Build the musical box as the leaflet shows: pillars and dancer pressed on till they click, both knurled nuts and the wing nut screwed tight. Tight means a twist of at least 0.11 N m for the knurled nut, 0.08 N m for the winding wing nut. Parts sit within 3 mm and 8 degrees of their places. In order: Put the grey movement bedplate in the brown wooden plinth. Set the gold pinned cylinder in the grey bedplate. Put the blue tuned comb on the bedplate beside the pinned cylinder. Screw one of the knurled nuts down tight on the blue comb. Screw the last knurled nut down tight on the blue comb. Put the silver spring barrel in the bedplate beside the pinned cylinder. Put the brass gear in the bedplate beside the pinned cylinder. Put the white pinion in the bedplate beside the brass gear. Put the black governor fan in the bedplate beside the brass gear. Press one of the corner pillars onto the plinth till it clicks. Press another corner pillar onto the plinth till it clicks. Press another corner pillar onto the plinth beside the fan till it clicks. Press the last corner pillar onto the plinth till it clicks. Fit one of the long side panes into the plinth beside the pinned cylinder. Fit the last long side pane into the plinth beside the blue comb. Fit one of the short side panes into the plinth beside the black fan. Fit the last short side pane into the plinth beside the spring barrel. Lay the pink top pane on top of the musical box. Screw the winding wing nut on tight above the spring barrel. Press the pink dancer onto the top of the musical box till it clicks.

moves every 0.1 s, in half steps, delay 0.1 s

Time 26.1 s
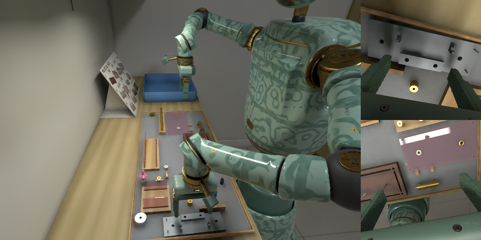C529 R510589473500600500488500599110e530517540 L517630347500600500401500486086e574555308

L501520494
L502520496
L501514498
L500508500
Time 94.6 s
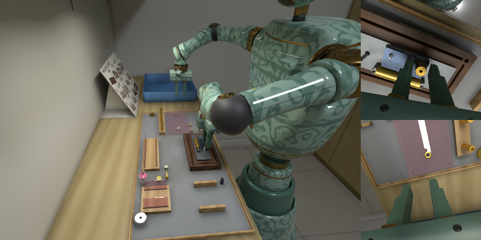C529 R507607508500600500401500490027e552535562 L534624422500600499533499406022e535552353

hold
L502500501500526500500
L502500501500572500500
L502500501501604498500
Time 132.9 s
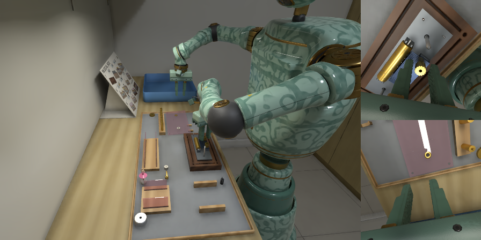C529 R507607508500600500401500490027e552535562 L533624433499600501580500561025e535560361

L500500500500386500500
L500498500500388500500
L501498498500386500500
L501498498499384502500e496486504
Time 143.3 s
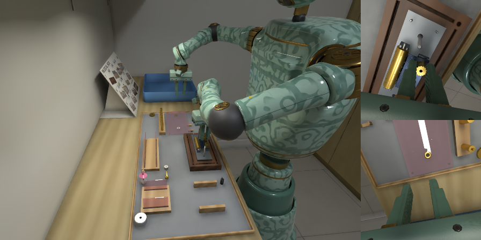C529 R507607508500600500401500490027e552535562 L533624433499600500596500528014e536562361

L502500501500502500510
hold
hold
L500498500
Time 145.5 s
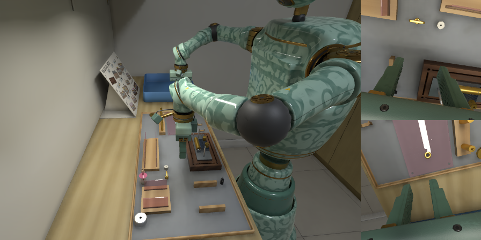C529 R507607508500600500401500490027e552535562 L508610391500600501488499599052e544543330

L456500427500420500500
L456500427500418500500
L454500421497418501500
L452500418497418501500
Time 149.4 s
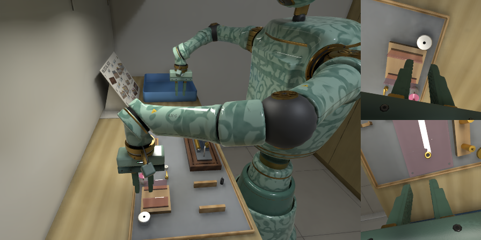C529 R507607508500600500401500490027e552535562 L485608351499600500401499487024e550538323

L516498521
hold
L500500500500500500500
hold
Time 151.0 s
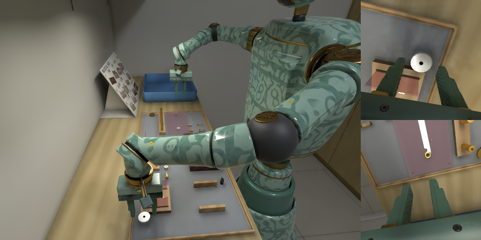C529 R507607508500600500401500490027e552535562 L482629345501600500401501488048e548550328

hold
L501510498
L502522496
L501522498
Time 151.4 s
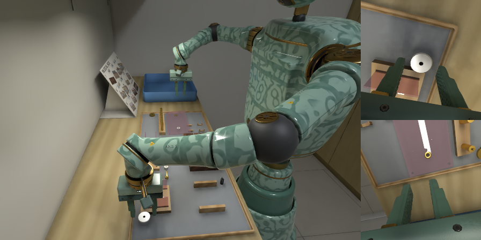C529 R507607508500600500401500490027e552535562 L482630345500600500401500488048e548551328

L500516500
L500508500
hold
hold
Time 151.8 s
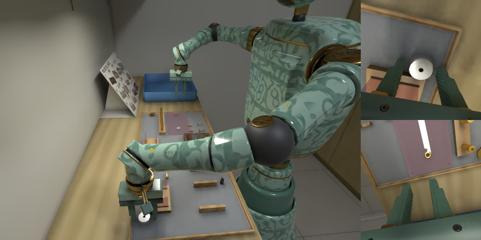C529 R507607508500600500401500490027e552535562 L482634345500600500401500488048e547553329

L501500498499500502476
hold
L502498501
L502498501
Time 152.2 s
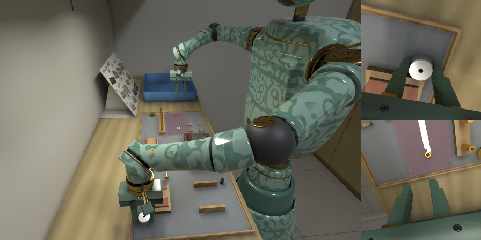C529 R507607508500600500401500490027e552535562 L482634345500600499401500488035e548553329

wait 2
L500480500
L500458500
L500430500e504458482
L501410503e505448480
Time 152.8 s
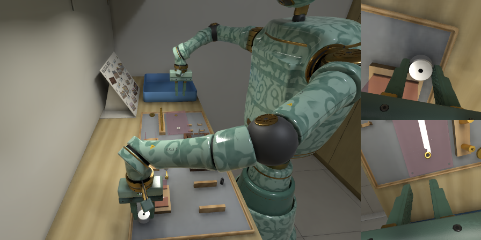C529 R507607508500600500401500490027e552535562 L482630345499600499401499488035e548551327

L510404512501498498500e508446479
L520412528
L539442553501496498500
L557474573501494498500
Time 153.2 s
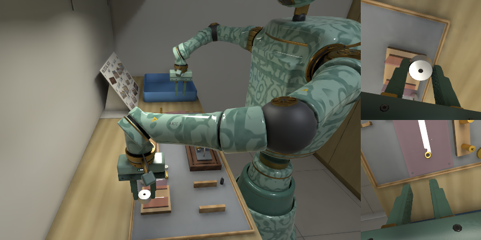C529 R507607508500600500401500490027e552535562 L484611348499600500401499487035e550540323

L565492584501494498500
L566498587501494498500
L565500588501494498500
L565500588501492498500
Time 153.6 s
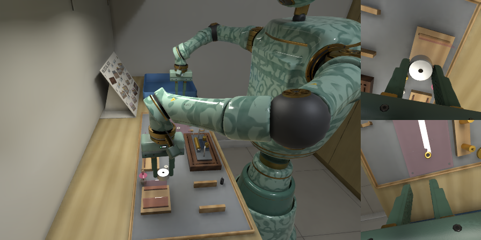C529 R507607508500600500401500490027e552535562 L497608365499600500401499483035e552536321

L564498588500492500500
L565498588500494500500
L566500587503494499500e472486533
L566500587503492499500e469486540
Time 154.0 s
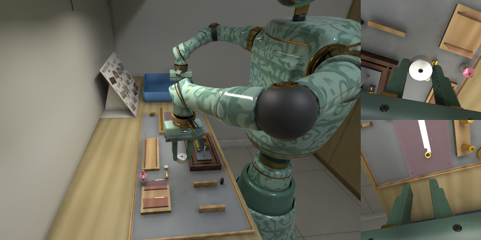C529 R507607508500600500401500490027e552535562 L510608383499600499403499478035e548535325

L565498586501492498500
L562500582501494498500
L554504571
L543508557500498500500
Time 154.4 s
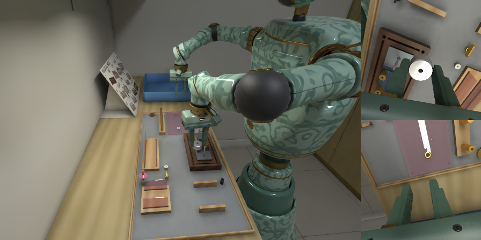C529 R507607508500600500401500490027e552535562 L524608402500600500404500472035e541532335

L527516536500498500500
L515522519
L508514506
hold
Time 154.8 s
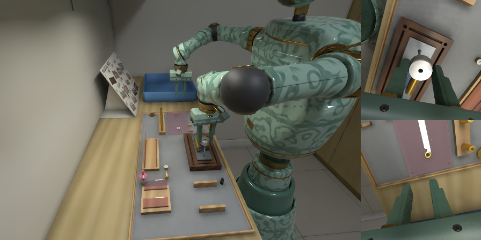C529 R507607508500600500401500490027e552535562 L531611410500600500404500471035e537534342

hold
hold
L500500500
L501502498
L501506498
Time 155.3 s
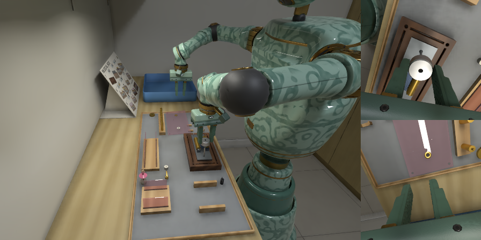C529 R507607508500600500401500490027e552535562 L531612411500600500404500471035e537534342

L501508498
L500510500
L500510500
L502510501
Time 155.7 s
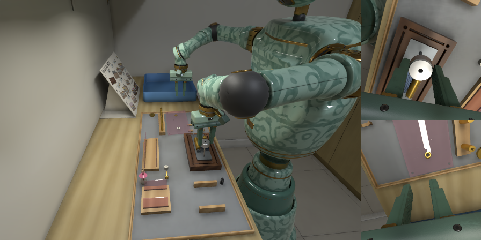C529 R507607508500600500401500490027e552535562 L531614410500600500404500471035e537536342

L503508499
L501508498
L500510500
L502510501
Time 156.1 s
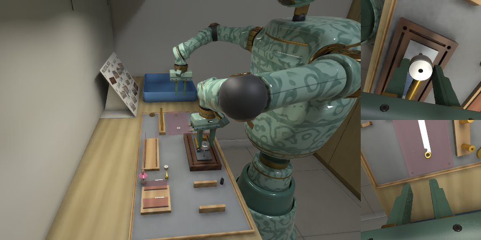C529 R507607508500600500401500490027e552535562 L531616410500600500404500471035e537537343

L500512500
L500510500
L500510500
L500510500
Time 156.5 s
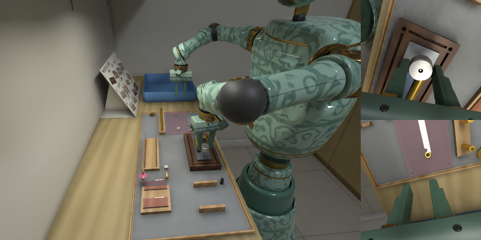C529 R507607508500600500401500490027e552535562 L531618410500600500404500471035e537539343

L500510500
L500510500
L500510500
L500510500
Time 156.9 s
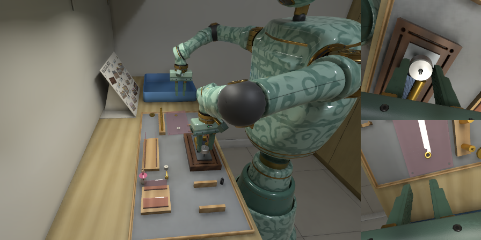C529 R507607508500600500401500490027e552535562 L531621410500600500404500471035e537541343

L500508500
L502510501
L502510501
L500510500
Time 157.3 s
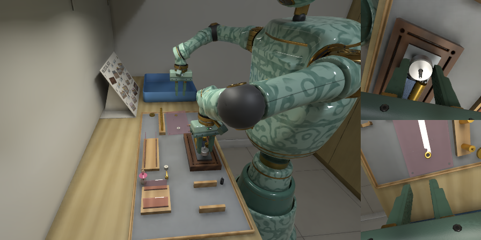C529 R507607508500600500401500490027e552535562 L531623410500600500404500471035e537543343

L500510500
L500510500
L502510501
L502508501
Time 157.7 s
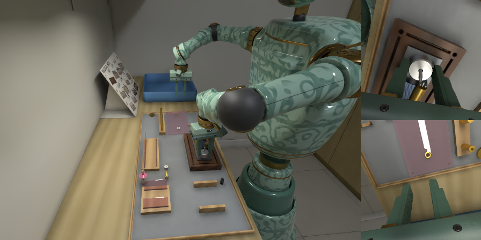C529 R507607508500600500401500490027e552535562 L531626410500600500404500471035e537544344

hold
L500498500
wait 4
L502500501500500500510
hold
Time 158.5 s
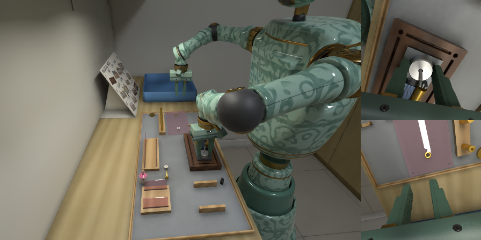C529 R507607508500600500401500490027e552535562 L531626410500600500404500471035e537545344

hold
hold
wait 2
R485502499500500500512 L500482500
R466506496 L499460497
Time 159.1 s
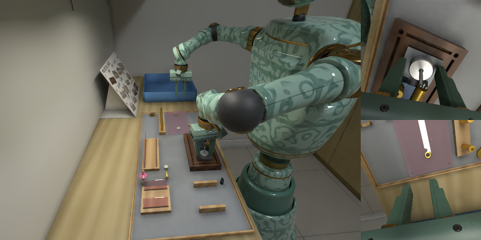C529 R506607508500600500401500490027e552535562 L531626411500600500404500471045e537545344

R445512495 L499438493
R427514495 L498424481
R415516496 L496440449
R409518495499498502500 L495464417
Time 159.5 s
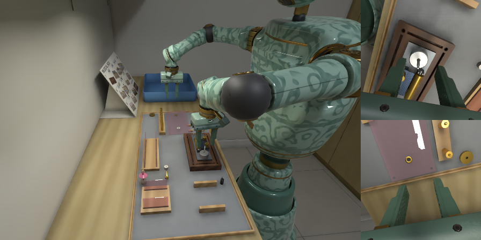C529 R493610507501600499401501490039e545536557 L530613408500600500404500471045e537536341

R408520492 L494482401
R408524492501498503500 L494492396
R427540495 L493496398
R448558497 L494494396
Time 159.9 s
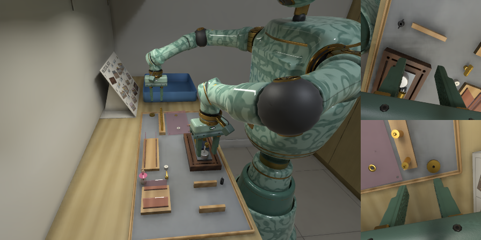C529 R473615506501600500401501488039e533540546 L529609387500600501404500471045e549532323

R473564500 L495494397
R491556500e490524479 L495496397
R500542500 L494496399
R502530501 L494494403
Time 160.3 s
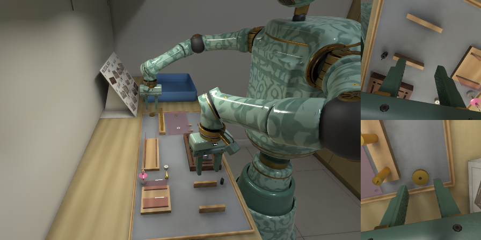C529 R468628506500600500401500488039e528546538 L528608364500600501404500471045e566532309

R502516501500500500500 L495496417
L495496433
L498498450
L499498466
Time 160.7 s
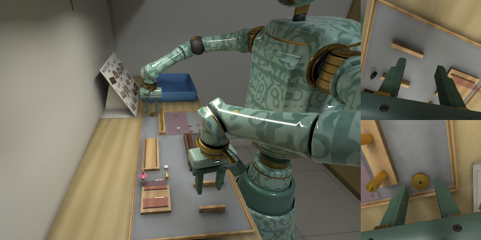C529 R468631506500600500401500488039e528548537 L527607347500600501404500471045e579533303

L499498484
hold
L500498500
hold
hold
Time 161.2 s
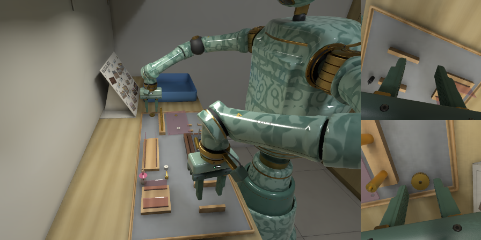C529 R468631506500600500401500488039e528548537 L526607344500600500404500471045e582533302

hold
R500514500
R502528501
R503528499
R503520499
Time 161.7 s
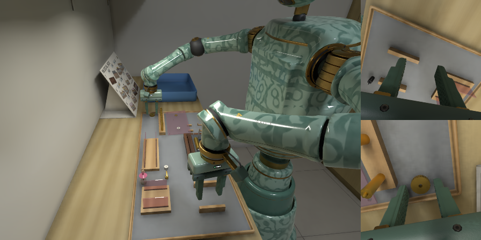C529 R469635506500600500401500488039e528550536 L526607344500600500404500471045e582533302

R500510500
hold
hold
R503500499500500500479
hold
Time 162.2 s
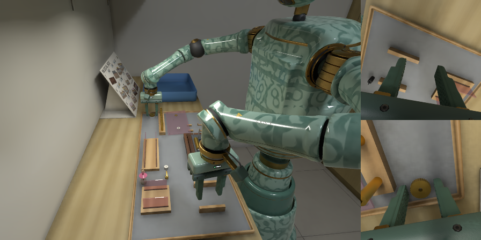C529 R468637506500600500401500488039e527552535 L526607344500600500404500471045e582533302

hold
R500498500
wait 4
R502498501
hold
hold
hold
R500478500
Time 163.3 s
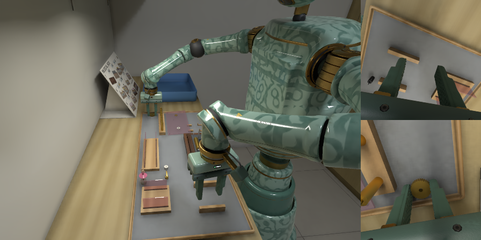C529 R469637506500600500401500488027e528552535 L526607344500600500404500471045e582533302

R500454500
R500426500
R504408497
R513400488e506444523
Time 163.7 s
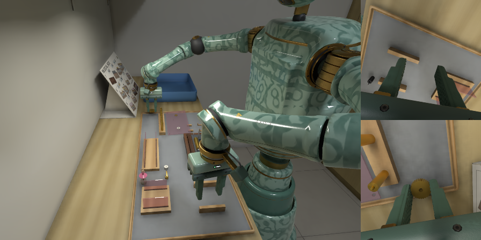C529 R468628506500600500401500488027e528547538 L526607344500600500404500471045e582533302

R527408473
R548442448
R567476428
R574494418
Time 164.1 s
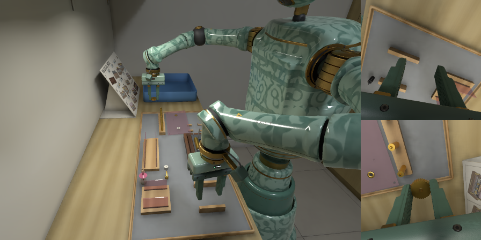C529 R474610500500600500401499488027e530537542 L526607344500600500404500471045e582533302

R577498418
R577500418
R578500416
R578500416500500500500e476488463
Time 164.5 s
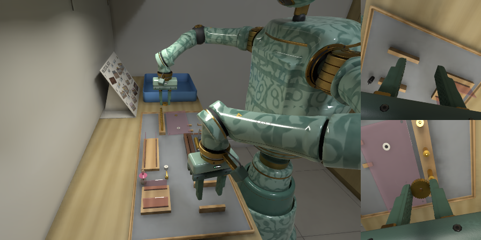C529 R490610482500600500401500488027e529536541 L526607344500600500404500471045e582533302

R577500418
R578498416
R577498418
R577500418
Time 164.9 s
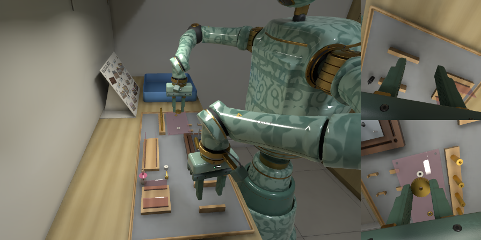C529 R507610464499600501401499488027e523534531 L526607344500600500404500471045e582533302

R575500421
R565504432
R553510444
R533518465
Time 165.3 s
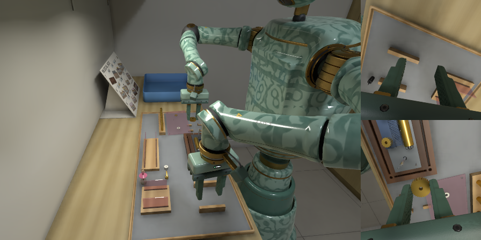C529 R522610448499600501401499488027e517533516 L526607344500600500404500471045e582533302

R517522484498500499500
R507516495
hold
hold
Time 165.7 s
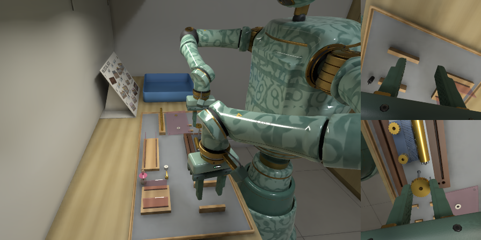C529 R527614443500600500401500488027e516536510 L526607344500600500404500471045e582533302

hold
R503500499
R505502498
R507504499
R504506500
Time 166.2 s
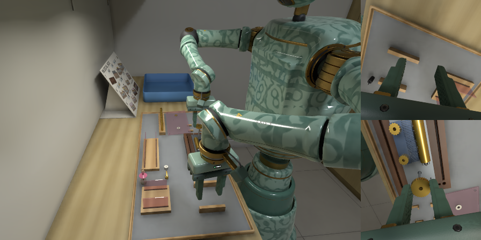C529 R527615443500600500401500488027e516536510 L526607344500600500404500471045e582533302

R502508501
R500510500
R500510500
R500510500
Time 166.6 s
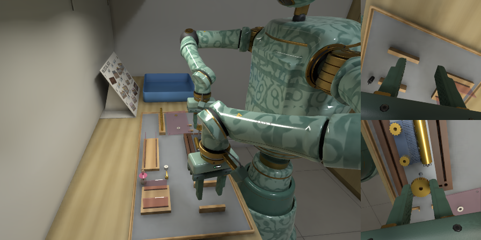C529 R528616443500600500401500488027e516537510 L526607344500600500404500471045e582533302

R502510501
R502510501
R500510500
R502510501
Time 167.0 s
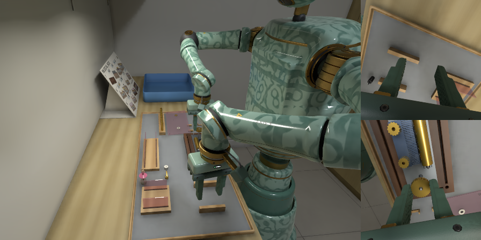C529 R528619443500600500401500488027e516539509 L526607344500600500404500471045e582533302

R502510501
R500510500
R500508500
R502508501
